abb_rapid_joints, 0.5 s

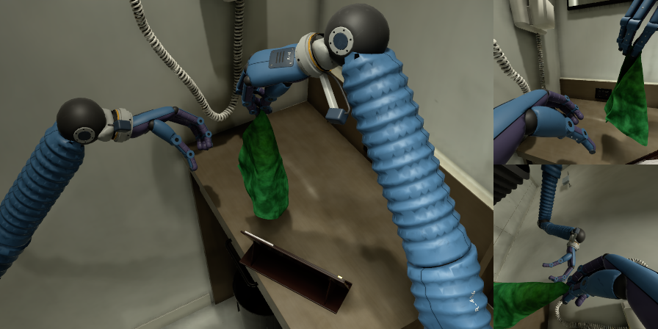R joints 62 42 -25 109 101 -88 -49, 677 -210 335, 34 25 -91, -19 96 19, 0, tips 15 35 144, 25 47 143, 6 47 142, -10 42 137. L joints 41 17 -30 119 44 -74 55, 670 -67 191, -2 -72 -70, -97 19 -17, 42, tips 15 -13 144, 23 -69 142, 6 -70 142, -10 -70 138. Torso joints 357. Camera 52 -406 846, 66 25 -71, 31 -95 -5
T_ROB_R: MoveAbsJ [62.1,41.6,-25.3,108.5,100.5,-88.3,-49.0], vmax, fine, tool0;
T_ROB_R: g_MoveTo 0.0;
T_ROB_R: Set_thumb [14.7,35.2,143.8];
T_ROB_R: Set_index [24.6,47.0,143.3];
T_ROB_R: Set_middle [5.7,46.7,142.5];
T_ROB_R: Set_ring [-10.3,42.1,137.4];
T_ROB_L: MoveAbsJ [41.2,16.8,-29.8,118.6,43.8,-74.3,55.0], vmax, fine, tool0;
T_ROB_L: g_MoveTo 41.8;
T_ROB_L: Set_thumb [14.9,-12.7,144.2];
T_ROB_L: Set_index [22.8,-69.5,142.0];
T_ROB_L: Set_middle [6.0,-69.6,142.1];
T_ROB_L: Set_ring [-10.5,-70.1,137.6];
Set_torso [357.0];

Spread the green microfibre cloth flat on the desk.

T_ROB_R: MoveAbsJ [64.8,39.6,-27.2,105.7,103.8,-94.9,-60.1], vmax, fine, tool0;
T_ROB_R: Set_thumb [16.0,52.5,141.8];
T_ROB_R: Set_index [20.6,35.7,138.5];
T_ROB_R: Set_middle [5.6,41.6,139.4];
T_ROB_L: g_MoveTo 41.5;
T_ROB_L: Set_thumb [14.9,-12.5,143.8];
T_ROB_L: Set_index [22.8,-69.4,142.1];
T_ROB_L: Set_middle [6.0,-69.5,142.1];
T_ROB_L: Set_ring [-10.5,-70.0,137.6];
